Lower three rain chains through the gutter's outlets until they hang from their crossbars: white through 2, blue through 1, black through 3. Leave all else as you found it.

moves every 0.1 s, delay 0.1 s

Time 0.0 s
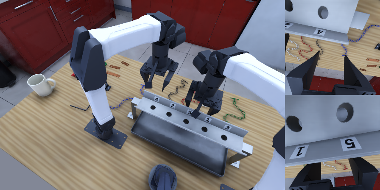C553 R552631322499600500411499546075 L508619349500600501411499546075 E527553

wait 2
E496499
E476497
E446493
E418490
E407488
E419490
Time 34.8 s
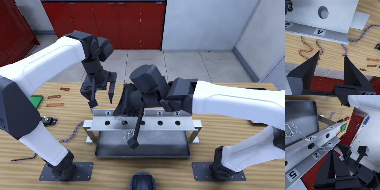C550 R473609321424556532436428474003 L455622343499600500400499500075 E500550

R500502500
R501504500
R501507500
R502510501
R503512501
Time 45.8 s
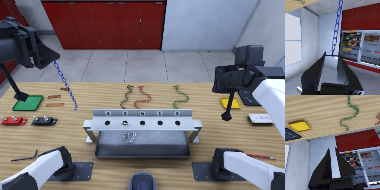C550 R577617356500571570400500500018 L434566349547532583414493551039 E500550

L521439488514517499500
L525437486514518499500
L528439485514519499500
L532445483513518499500
L537452482512517499500
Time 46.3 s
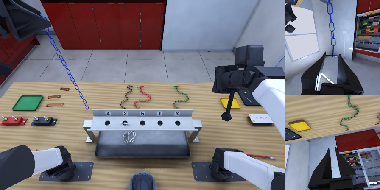C550 R577617356500571570400500500018 L444538343568514572431480569039 E500550

L543460480511516499500
L547468480509514499500
L553478479508512499500
L558486478506510498500
L564497479504509498500
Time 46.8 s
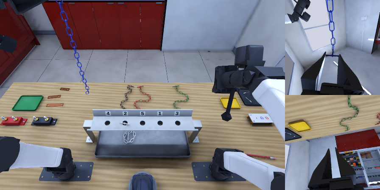C550 R577617356500571570400500500018 L464521334585503553450469581039 E500550

L568503478503508499500
L569508477502507499500
L567508477502507499500
L560508478502506499500
L553506481502505499500
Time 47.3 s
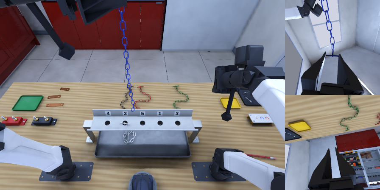C550 R577617356500571570400500500018 L494524323591502541462467586039 E500550

L544505485501504498500
L537504489501503498500
L528503492501502499500
L521501494501501499500
L514499497
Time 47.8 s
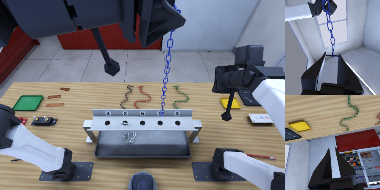C550 R577617356500571570400500500018 L514527316594501534469466589039 E500550

L508497499
hold
hold
hold
hold
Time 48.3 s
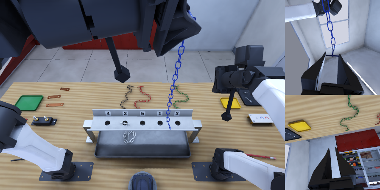C550 R577617356500571570400500500018 L518528315594501533469466589039 E500550

hold
hold
hold
hold
hold
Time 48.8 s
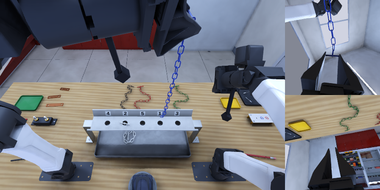C550 R577617356500571570400500500018 L518528315594501533469466589039 E500550

hold
hold
hold
hold
hold
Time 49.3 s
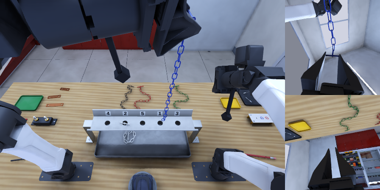C550 R577617356500571570400500500018 L518528315594501533469466589039 E500550

hold
hold
hold
hold
L500498501
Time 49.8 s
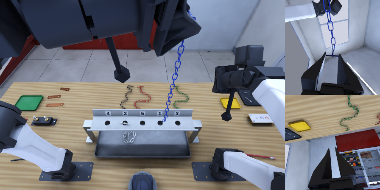C550 R577617356500571570400500500018 L518528315594501533469466589039 E500550

L500500502
L500502503
L499504504
L498505505
L498506505
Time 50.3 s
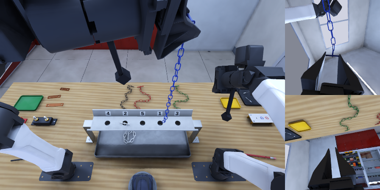C550 R577617356500571570400500500018 L518530316594501534469466589039 E500550

L499506505
L499507505
L499506504
L499506504
L499504503
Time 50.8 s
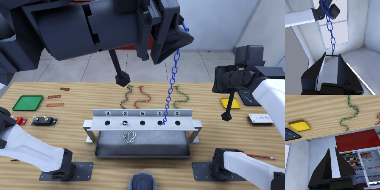C550 R577617356500571570400500500018 L517534318594501534468466589039 E500550

L499502502
L500499501
hold
hold
hold
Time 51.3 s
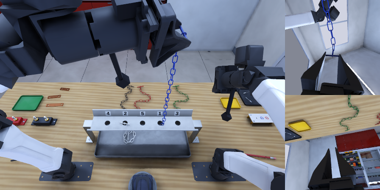C550 R577617356500571570400500500018 L517536319594501534468466589039 E500550

hold
hold
hold
hold
hold
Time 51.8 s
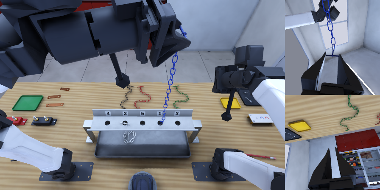C550 R577617356500571570400500500018 L517536319594501534468466589039 E500550

hold
hold
hold
hold
L500499501
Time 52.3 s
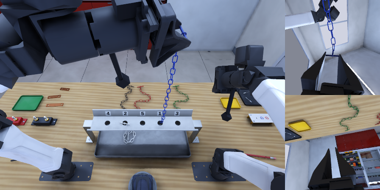C550 R577617356500571570400500500018 L517536319594501534468466589039 E500550

L500500502
L500501503
L500502503
L500502503
L499502503
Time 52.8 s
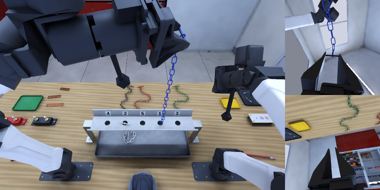C550 R577617356500571570400500500018 L517538320594501534468466589039 E500550

L499501504
L500501504
L500502503
L500502503
L500502503
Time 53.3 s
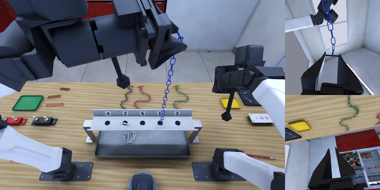C550 R577617356500571570400500500018 L517540322594501534468466589039 E500550

L501502503
L501503503
L500505504
L500508503
L499511502
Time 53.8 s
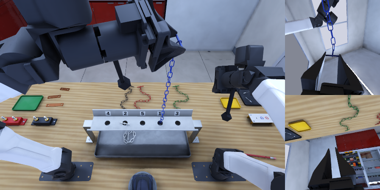C550 R577617356500571570400500500018 L517543324594501534468466589039 E500550

L499515499
L498518497
L498522496
L499525496
L499530498
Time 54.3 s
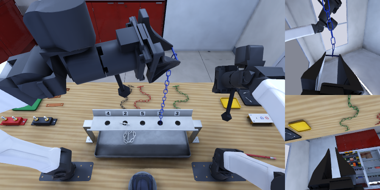C550 R577617356500571570400500500018 L516551323594501534469466589039 E500550

L499531500
L499521501
L500508500
hold
hold
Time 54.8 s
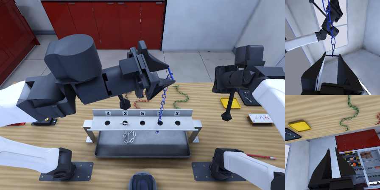C550 R577617356500571570400500500018 L516563322594501534469466589039 E500550

hold
hold
L501501500500501501500
L502507499499502504500
L504520498496503509500
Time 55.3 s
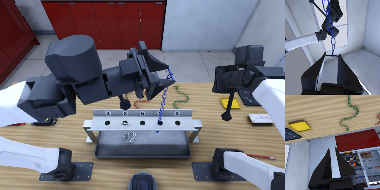C550 R577617356500571570400500500018 L516564323594502534469466589039 E500550

L505531498494504514500
L506539497492505518500
L507541496491505519500
L507542496490505519500
L506542495490505519500
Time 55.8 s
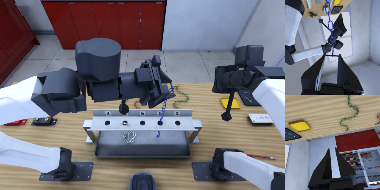C550 R577617356500571570400500500018 L518578322593526526483468593039 E500550

L505542494490504519500
L506543494490504519500
L507543495490504519500
L506542494490505518500
L505538494491504516500
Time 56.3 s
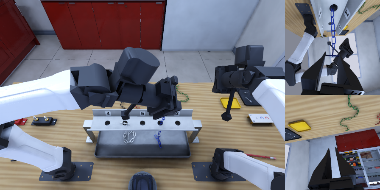C550 R577617356500571570400500500018 L521598320581556514498478597039 E500550

L504531495493504514500
L503521497495503509500
L502512498497502505500
L501505499498501502500
hold
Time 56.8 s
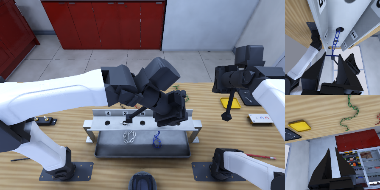C550 R577617356500571570400500500018 L523610318569572504507488599039 E500550

hold
hold
hold
hold
hold
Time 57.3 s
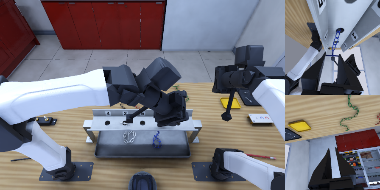C550 R577617356500571570400500500018 L523611318569572504507488599039 E500550

hold
hold
hold
hold
hold
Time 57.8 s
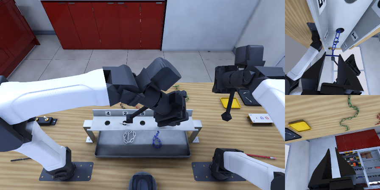C550 R577617356500571570400500500018 L523611318569572504507488599039 E500550

hold
hold
hold
L499501500
L498503501500500501500
L496506502
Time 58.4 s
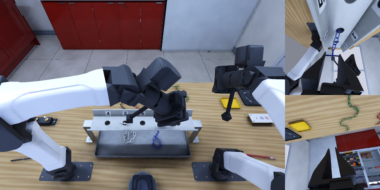C550 R577617356500571570400500500018 L523611318569572504507489599039 E500550

L494508504499500501500
L493510506499500501500
L493511506499500501500
L494512505
L494513504
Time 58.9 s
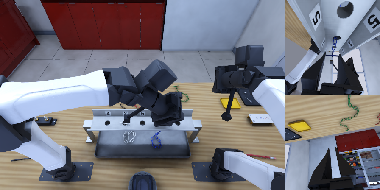C550 R577617356500571570400500500018 L520615320567574503506490599039 E500550

L495512504500500500500
L497509503
L499506502500501500510
L500503500500501500508
L500501500
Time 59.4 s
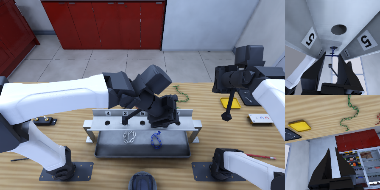C550 R577617356500571570400500500018 L518620321566575503506491599048 E500550

hold
hold
hold
hold
R500500502 L501498500
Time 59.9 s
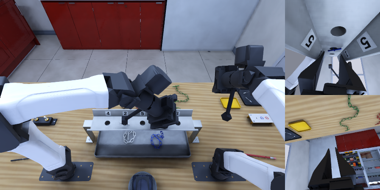C550 R577617356500571570400500500018 L518621321566575503506491599047 E500550

R495501506500497499500 L500492500
R489503512500495499500 L499482501500499500500
R477508521500489498500 L493465503500497500500
R464512528500483497504 L486451506499493499500
R453515530500478496500 L473445510499487499500
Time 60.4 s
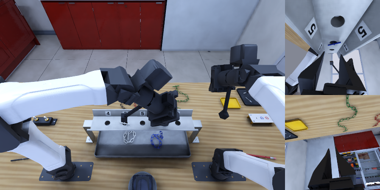C550 R572619360496572570400500494018 L517614322566575504505490599047 E500550

R447516526500476495500 L461448513499481499500
R444517519499475495500 L450460517499476499500
R441519513499474496504 L443472519499473499500
R440519506499474496500 L439487521499471499500
R440519501499474496500 L439498521500471498500
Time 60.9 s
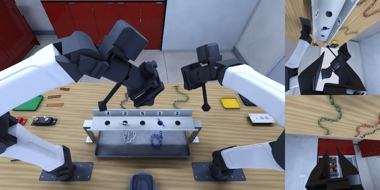C550 R548627370476574563410506458026 L500593329564573523475492597047 E500550

R440519496499473496500 L439507521499470498500
R440519492499473496505 L440512520499470498500
R441519488499473496500 L440517521499470498500
R442519485499474496500 L441520521499471498500
R443518482499474496500 L441521522499471498500
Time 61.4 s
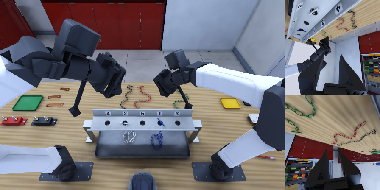C550 R521636368457577547435510424031 L472596339549572550434494575047 E500550

R445517479499475496504 L441521522500472498500
R447518476499475496500 L442523521500472498500
R449519475499475496500 L443524520500473497500
R449519474499475496500 L443525520500473497500
R450519474498475496503 L443525519500474497500
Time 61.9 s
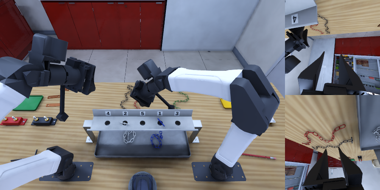C550 R496644358448581526471512405035 L445606349524571566407496537047 E500550

R456517475498479497500 L450522516500477498500
R463514477498483497500 L459517512500482498500
R475510483499488498500 L473512509500488498500
R486506490499492498500 L485508506500493499500
L494504504
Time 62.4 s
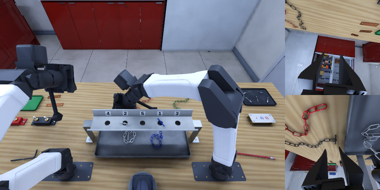C550 R477651348446584508502511401038 L423616356501571571400499502047 E500550

L498502502500499499500
R500501499
hold
R500501499500500500495
R499503499498503500500
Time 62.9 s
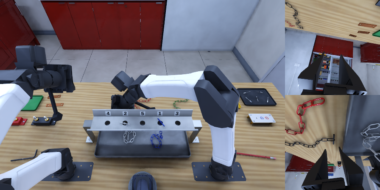C550 R476652347447584506505510401038 L421617357500571570400500500047 E500550

R499505500496507500489
R497509500494511500500
R496512500493513501500
R497514500494512501500
R497514500496508500500
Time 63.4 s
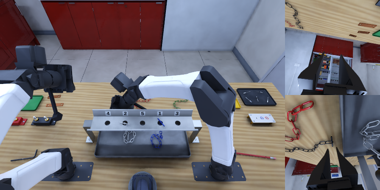C550 R475655346447585507493503400023 L421617357500571570400500500047 E500550

R499512501
R500508501500502500497
hold
R500502501500501500500
hold
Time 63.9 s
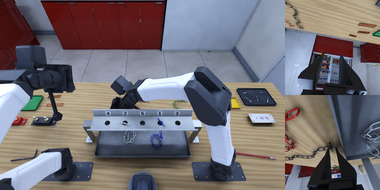C550 R474659346447585507486500401020 L421617357500571570400500500047 E500550

R500501501500501500480
hold
hold
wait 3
R500496503499502501500
R499489508498504503500
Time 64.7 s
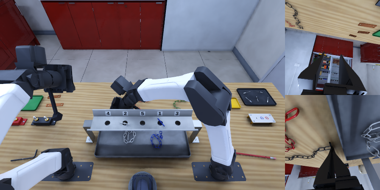C550 R474659346447585507486500401003 L421617357500571570400500500047 E500550

R499471519496508508500
R498454529494512514500
R498438537492515519500
R498431540491517521500
R500427542490519522500
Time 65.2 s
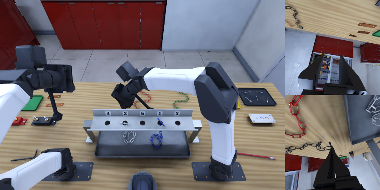C550 R474644356436576510473490404003 L421617357500571570400500500047 E500550

R501428542489520522500
R501429543488520523500
R501430543489519523500
R502434542489519523500
R504439540490519523500
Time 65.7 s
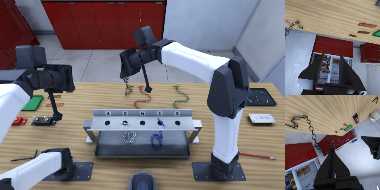C550 R473611376418552523454462420003 L421617357500571570400500500047 E500550

R505445536490518521500
R505450532491516520500
R504456528493514517500
R503463523494512515500
R502470519495510512500
